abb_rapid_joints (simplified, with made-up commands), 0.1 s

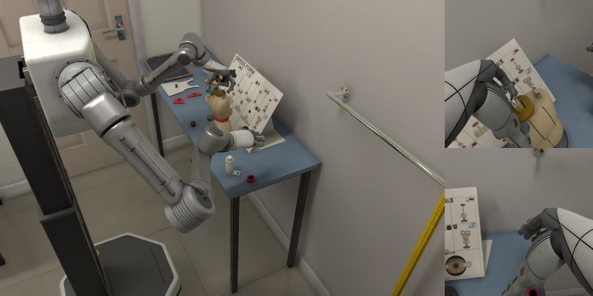R joints 25 47 -65 112 -18 -51 127, 593 -123 988, 34 55 -76, 92 -36 15, 100, tips 9 -7 134, 24 109 135, 7 109 135, -11 110 131. L joints 23 12 -20 117 19 -94 27, 602 113 1068, -5 -17 -98, -97 23 1, 33, tips 14 -16 125, 16 -83 124, 7 -48 72, -11 -45 64. Torso joints 911. Base. Camera 45 -1137 1916, 31 70 -64, 91 -42 -1
T_ROB_R: MoveAbsJ [24.7,47.1,-65.5,111.7,-18.0,-50.7,126.8], v10, fine, tool0;
T_ROB_R: g_MoveTo 99.9;
T_ROB_R: Set_thumb [9.2,-7.0,134.0];
T_ROB_R: Set_index [24.5,109.3,135.3];
T_ROB_R: Set_middle [7.0,109.0,135.3];
T_ROB_R: Set_ring [-11.3,109.8,131.4];
T_ROB_L: MoveAbsJ [23.3,12.2,-20.1,117.3,18.7,-94.4,26.7], v10, fine, tool0;
T_ROB_L: g_MoveTo 32.9;
T_ROB_L: Set_thumb [13.8,-16.1,124.8];
T_ROB_L: Set_index [16.2,-82.6,124.0];
T_ROB_L: Set_middle [6.7,-47.8,72.1];
T_ROB_L: Set_ring [-11.0,-45.1,63.6];
Set_torso [910.6];
Set_base [0.0,0.0,0.0];

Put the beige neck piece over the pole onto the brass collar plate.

T_ROB_R: Set_middle [6.9,109.1,135.3];
T_ROB_R: Set_ring [-11.3,109.9,131.4];
T_ROB_L: MoveAbsJ [23.4,12.3,-19.9,117.4,18.8,-94.6,26.6], v10, fine, tool0;
T_ROB_L: g_MoveTo 34.1;
T_ROB_L: Set_thumb [13.6,-16.1,124.9];
T_ROB_L: Set_index [16.2,-85.6,126.0];
T_ROB_L: Set_middle [6.7,-47.8,78.1];
T_ROB_L: Set_ring [-11.0,-44.1,69.7];
Set_base [0.0,0.1,0.0];
